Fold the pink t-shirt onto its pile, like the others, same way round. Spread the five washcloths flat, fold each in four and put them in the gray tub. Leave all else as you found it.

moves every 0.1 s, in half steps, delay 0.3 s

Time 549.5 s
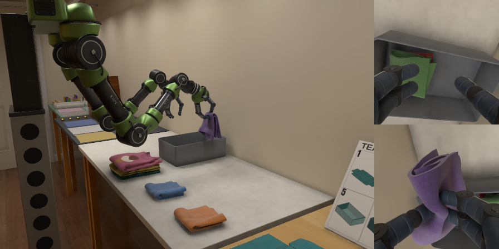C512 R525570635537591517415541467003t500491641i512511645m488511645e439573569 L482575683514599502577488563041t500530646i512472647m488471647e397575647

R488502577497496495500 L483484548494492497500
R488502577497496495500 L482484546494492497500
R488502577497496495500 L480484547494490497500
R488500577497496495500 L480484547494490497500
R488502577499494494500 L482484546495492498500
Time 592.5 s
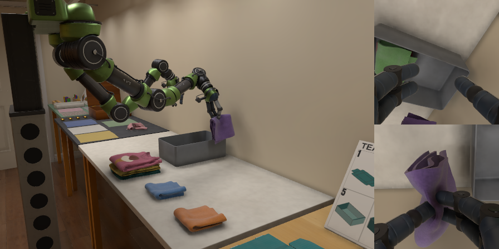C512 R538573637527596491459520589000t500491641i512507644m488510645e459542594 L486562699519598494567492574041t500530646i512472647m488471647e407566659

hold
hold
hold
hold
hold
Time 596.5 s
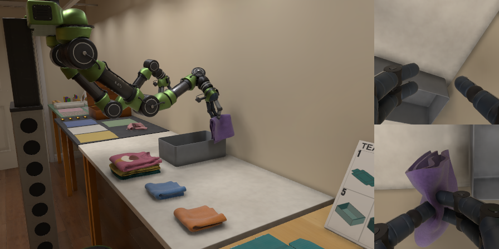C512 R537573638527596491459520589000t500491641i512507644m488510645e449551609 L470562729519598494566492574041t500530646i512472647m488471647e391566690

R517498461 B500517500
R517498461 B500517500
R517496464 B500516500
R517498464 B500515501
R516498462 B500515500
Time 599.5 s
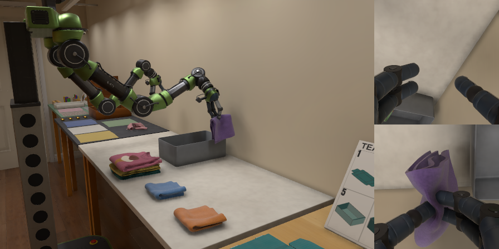C512 R538573637527596491458520589000t500491641i512507644m488510645e442553622 L456562756519598494566492575041t500530646i512472647m488471647e377566715

hold
hold
hold
R494516501500504500500
R489532506499508498500
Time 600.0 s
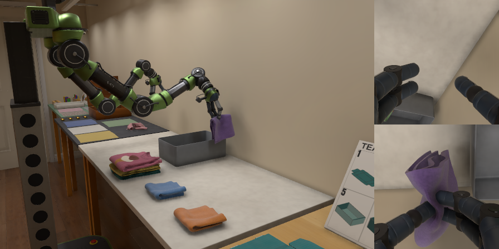C512 R538573637527596491458520589000t500491641i512507644m488510645e442553622 L456562756519598494566492575041t500530646i512472647m488471647e377566715

R486546508497512499500
R485550510497512499500
R485550510499512498500
R483550511499512498500
R482544521494510497500
R479540532488506495500
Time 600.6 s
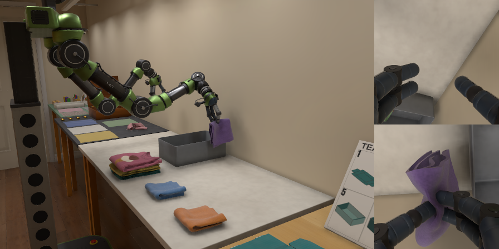C512 R536581638527596488464521591000t500491641i512507644m488510645e440555623 L456562756519598494566492575041t500530646i512472647m488471647e377566715

R476536543485504494500
R475534546485504492500
R476528543t500523487i500482491
R477522537493502495500
R480518534
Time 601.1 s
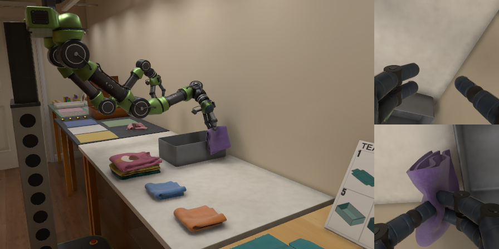C512 R532591644529594481470528591000t500491641i512507644m488509645e437555627 L456562756519598494566492575041t500530646i512472647m488471647e377566715

R481518533496502497500
R480518534m500478489
R480518534497502499500
R481522531
R483526527501500502500
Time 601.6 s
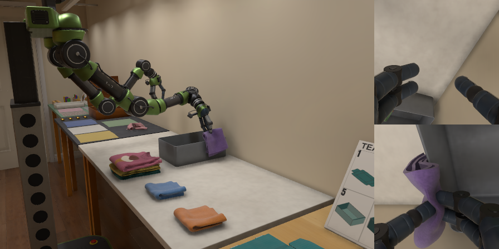C512 R528596653531592475472534590000t500491642i512507644m488509645e435554632 L456562756519598494566492575041t500530646i512472647m488471647e377566715

R486530524
R486530524503498501500
R484532525504498500500
R485530522
R489520513503500501500
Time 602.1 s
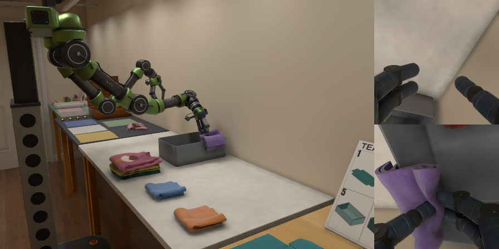C512 R525602659531592475472534590000t500491642i512507644m488509645e434552635 L456562756519598494566492575041t500530646i512472647m488471647e377566715

R494510506
hold
hold
hold
hold
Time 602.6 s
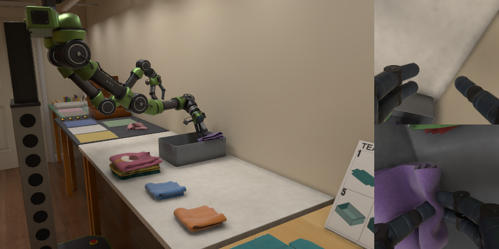C512 R523607663531592477471532590000t500491642i512507644m488509645e434552637 L456562756519598494566492575041t500530646i512472647m488471647e377566715

hold
hold
R494504506503500501500
R489510513505500502500
R486514521
R485514522505498502500
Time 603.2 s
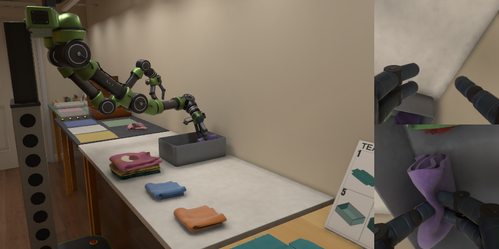C512 R523607663530592477471532590000t500491642i512507644m488509645e434552637 L456562756519598494566492575041t500530646i512472647m488471647e377566715

R486514524505498502500
R485516522505498502500
R485518519505500502500
R488518516505500502500
R488520516506500503500
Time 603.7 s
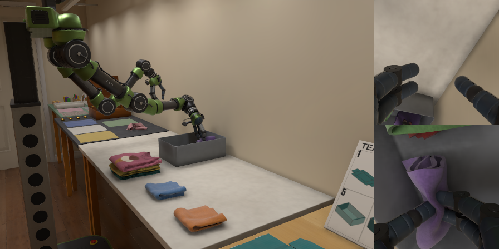C512 R520610668529594481469528591000t500491642i512507644m488509645e433551639 L456562756519598494566492575041t500530646i512472647m488471647e377566715

R490518515
R490518515505498502500
R490520515507498501500
R489522513508498502500
R488524511508500502500
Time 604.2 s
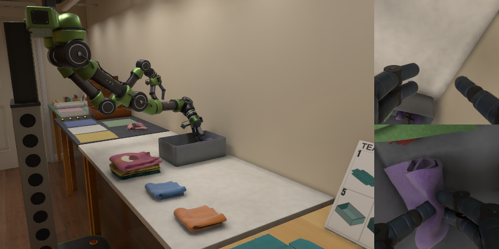C512 R518615672528595484469524592000t500491642i512507644m488509645e433549640 L456562756519598494566492575041t500530646i512472647m488471647e377566715

R490524510508500502500
R490526510508500502500
R494516506505498502500
hold
R497500499
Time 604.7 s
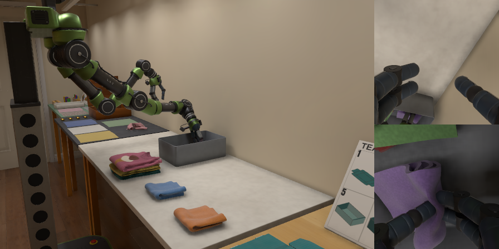C512 R516620675526596490467519593000t500491641i512507644m488510645e433549641 L456562756519598494566492575041t500530646i512472647m488471647e377566715

hold
hold
hold
R498498496t500521489i500483492m500480490
R498500496t500520489i500484492m500481490
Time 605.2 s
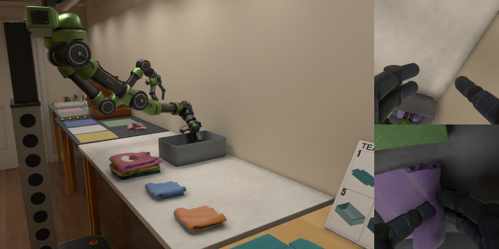C512 R516622676526596491466517593000t500491641i512507644m488510645e433548641 L456562756519598494566492575041t500530646i512472647m488471647e377566715

R497502495t500514493i500489495m500486493
R497502495t500500501i500501500m500499499
Rt500491504i500509502m500507501
R499498494501500502500t500489504i500510502m500508501
Rt500486503i500512502m500511501
R501498493503500501500t500492501i500507501m500506500
Rt500494500i500507500m500506500
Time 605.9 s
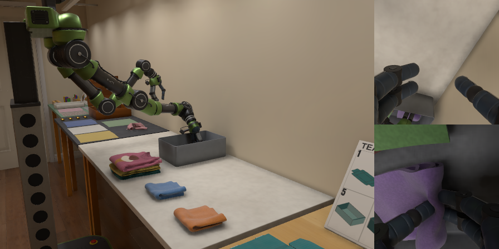C512 R516623676526596491466517593010t500486644i512513646m488514646e434548641 L456562756519598494566492575041t500530646i512472647m488471647e377566715

R499496494503500501500i500503500
R498488496
R496480497503498501500i500501500
R496474497503498501500
R495470498505498502500
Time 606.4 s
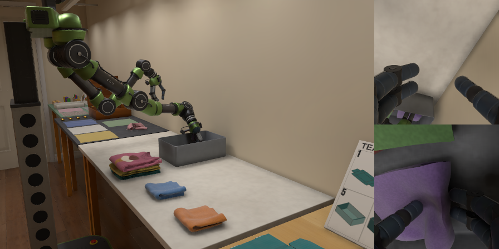C512 R516623675525597493466515593031t500475646i512523647m488524647e434549640 L456562756519598494566492575041t500530646i512472647m488471647e377566715

R497470499
R497468499t500499500i500501500m500501500
R500454496503500501500
R501438490t500497500i500503500m500503500
R502424487
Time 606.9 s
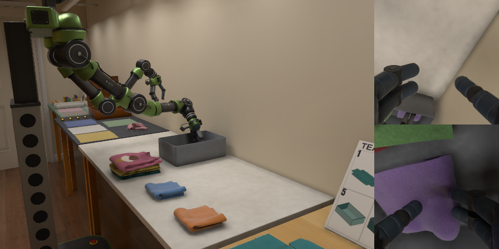C512 R516618676524597496465513593032t500475646i512524647m488524647e432553638 L456562756519598494566492575041t500530646i512472647m488471647e377566715

R503420485t500497500i500503500m500503500
R504418486
R504424486
R503446489
R501472493
